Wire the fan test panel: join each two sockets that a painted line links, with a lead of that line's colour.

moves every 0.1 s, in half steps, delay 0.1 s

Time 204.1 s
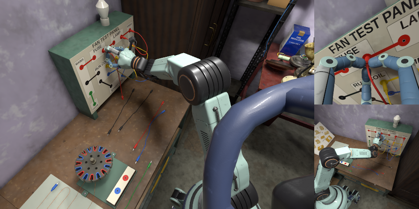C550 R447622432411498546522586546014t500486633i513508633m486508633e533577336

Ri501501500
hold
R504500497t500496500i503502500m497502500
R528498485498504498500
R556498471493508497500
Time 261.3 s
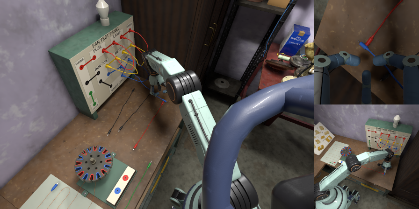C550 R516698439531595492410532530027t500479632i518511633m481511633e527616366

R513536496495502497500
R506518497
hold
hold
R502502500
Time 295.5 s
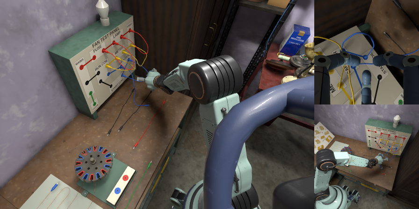C550 R493668436461560569447547429026t500479633i518511633m482510632e538572332

R513514466463540482500
R505524469465542481500
R498532474467544483500
R493538481467550485500
R488542486468554489500
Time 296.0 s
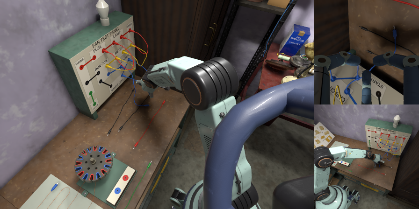C550 R496676428498584554426535443026t500479633i518511633m482510632e531575331

R486544490468556491500
R487542492472554490500
R483540495474550490500
R482538499478546491500
R480534503481540495500
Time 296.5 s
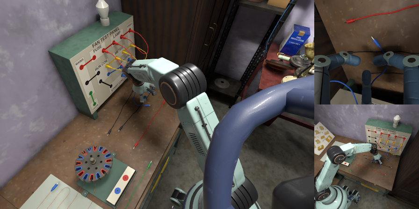C550 R492687425525593525408531476026t500479633i518511633m482510632e520591344

R477530508485536496500
R480528511487534496500
R484530511489530496500
R493536509489524498500
R505542507491516497500
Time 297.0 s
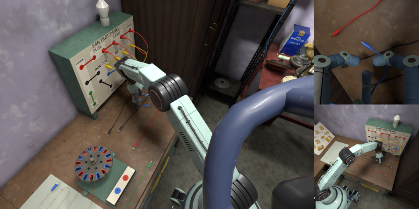C550 R488696427533594505406533501026t500479633i518511633m482510632e514611355

R513546504493508495500
R514544502495504497500
R508528501498502498500
R504508499
hold
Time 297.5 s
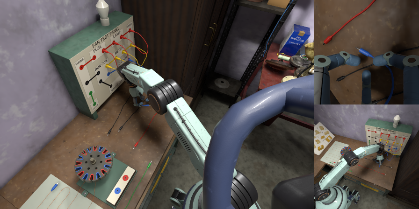C550 R490705427535594500407535503026t500479633i518511633m482510632e513618359

hold
hold
R508514501500494500500
R516528499500486500500
R520534499500484500500
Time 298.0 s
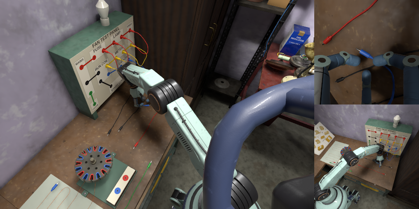C550 R492708427535594501406535499026t500479633i518511633m482510632e514617359

R518532499500486500500
R512526500
R504518499500496500500
R500512500
hold
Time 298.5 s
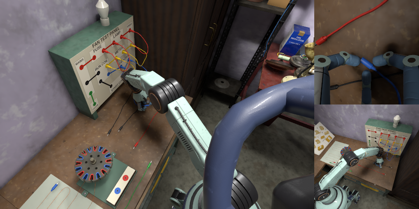C550 R495713427535594504407535492026t500479633i518510632m482510632e514617359

Rm500501501
Rt500506500i496499501m504499501
hold
Ri496498501
Rt500498500i496498500m505498500
Ri496497500m505498500
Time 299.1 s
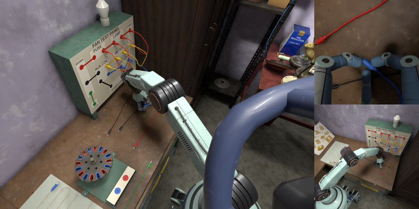C550 R495713427535594504407535492018t500484632i514508633m485508633e514617359

Ri495497500m505498500
Ri496498500m505498500
Rt500501500i499500500m501500500
Rt500504498i496499497m504499497
Rt500505498i495498496m505498496
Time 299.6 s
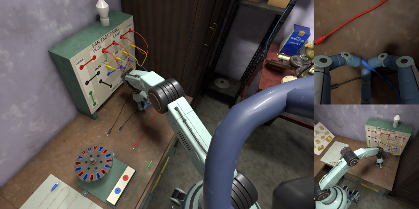C550 R495714427535594504407535492014t500481632i511505633m488506633e514617359

hold
hold
R500490500500502502500
R500478500501508508500
R500470500505518517500
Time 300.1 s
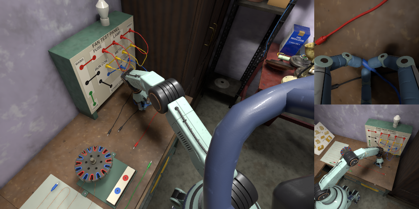C550 R495712427534594504406534493012t500483632i511505632m488506632e515615358

R502472500506530527500
R502470500508542535500
R502472500509548541500
R500474498509554541500
R497476496506556539500
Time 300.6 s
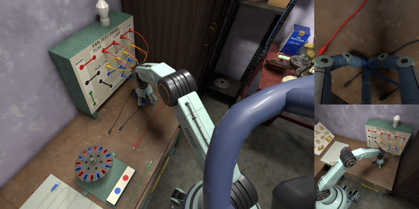C550 R494705427506600504404504528012t500483632i511505632m489506632e525600355

R495478497504558538500
R495480497504560538500
R493482497502560534500
R489484496499558533500
R487486496495560531500
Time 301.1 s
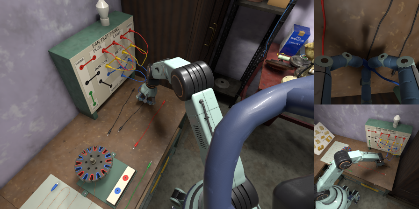C550 R492699426476596513438474574012t500483632i511505632m489506632e532589350

R489486494493562532500
R487488494491560530500
R485490494487558531500
R483490495485558531500
R485490494481558532500
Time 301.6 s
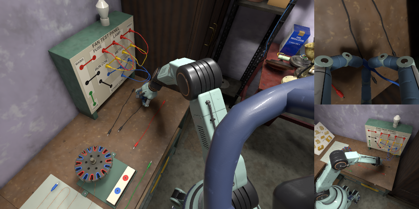C550 R487696425459588524497473596012t500483632i511505632m489506632e534585347

R485492492477556532500
R483494495475554532500
R481494495473552535500
R483494495471550535500
R485496494470548537500
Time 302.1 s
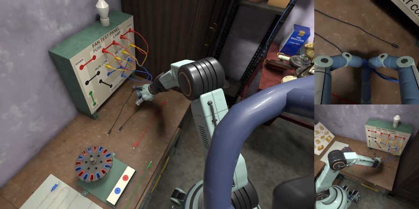C550 R482694423446579529550503587012t500483632i511505632m489506632e534584346

R483496495468546540500
R483496497466544542500
R483498495464542542500
R483498495467540544500
R481498493467538544500
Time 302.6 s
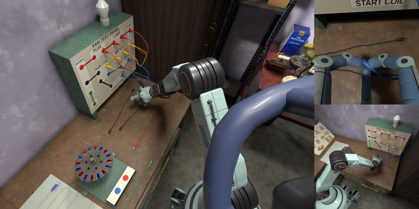C550 R477692422431565531570550551012t500483632i511505632m489506632e535586348

R481500493465536546500
R479500493465536548500
R477500496468536550500
R475500496470534550500
R469502497472532551500
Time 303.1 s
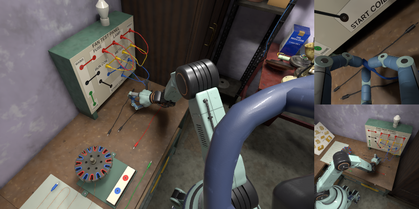C550 R471691421418542539548587507012t500483632i511505632m489506632e532592353

R464508500476528549500
R455524520485518535500
R445540537497506521500
R442546544506498511500
R444544540509494507500
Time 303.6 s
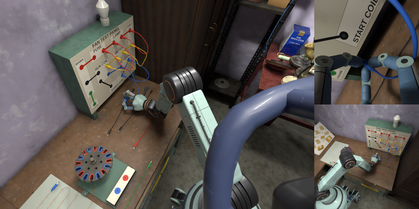C550 R459697426415521548517598487012t500483632i511505632m489506632e523608360

R452532528509494505500
R462522518507494503500
R480512511
R495504505502500500500
Rm505498498
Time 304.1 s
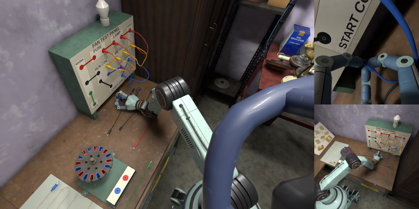C550 R449703432412516545514599493011t500484632i511505632m488505632e519618363

R500500500
hold
Rt500503499
hold
Rm506498497
Ri494498497
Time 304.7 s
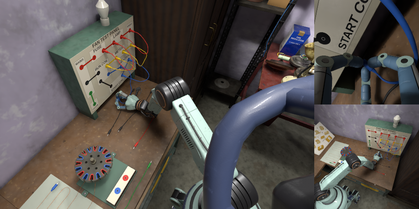C550 R449703432412516545514599494011t500484632i511505632m489505632e519618363

hold
R492500503t500506497i491496495m509496495
R483500509t500509495i487494491m513494491
R476500512t500509494i486493490m514494490
R474500512t500509494
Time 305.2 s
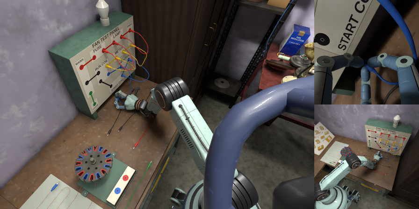C550 R447703433412516545514599493008t500486632i511504632m489504632e518620363

R481494509503500504500t500508495
R494488503506500509500
R504482499506500513500i485494490m514494490
R506482499506500513500
R504482499508500511500
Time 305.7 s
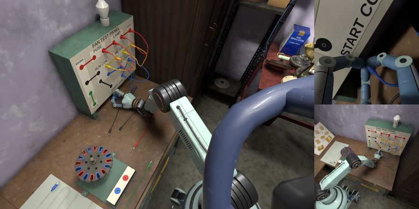C550 R444700434411508546507600497007t500489631i511503632m489504632e518622363

R504480497508500511500
R504482497506500509500t500506496m516494490
R502488500503500506500i484494490
R513492492498502500500
R534496482491504497500
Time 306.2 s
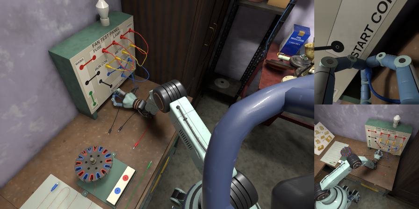C550 R445697434411500546501600501004t500492630i510502633m489504633e518621363

R556498469498506486500t500503498i485496491m515493490
R570498460512508472500i486497492m513494491
R570488460528506461500t500503498i487498492m513495492
R561474466541502455500t500502499i488498493m512495493
R539462477549498455500m511496493
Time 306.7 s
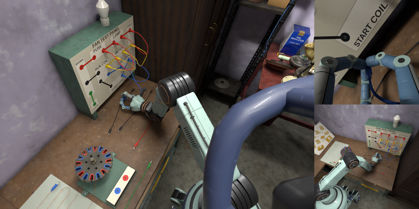C550 R461694425416513553523597512005t500491630i510501633m489504634e524605358

R519448491556494456500t500501499i489499494
R506442497556492460500m510497494
R500438500557492462500t500501500i490499495
R500436500559492462500t500501500m510497495
R500432500559492462500
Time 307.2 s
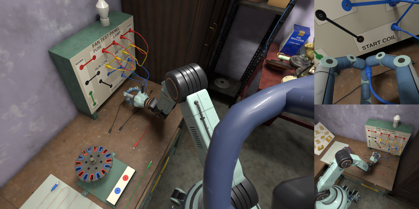C550 R465679423419516557553562558005t500491631i511501634m489504634e527591350

R494424503556494469500m509497495
R487414506551496475500i491500495m509498495
R466430518539494488500t500499500i492500496m508498496
R442462532522492500500
R435490537513492506500i492501496m507499496
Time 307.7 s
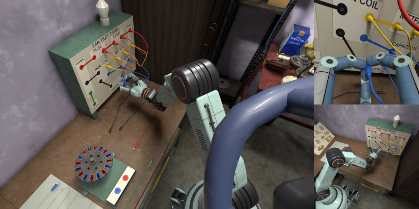C550 R460660426419507558558519579006t500490631i511501634m489503634e528586344

R442500530509494507500
R466502518505496505500t500501500i491500496m508498495
R487500506i491499495m509498495
Rt500502499i490499494m510497494
hold
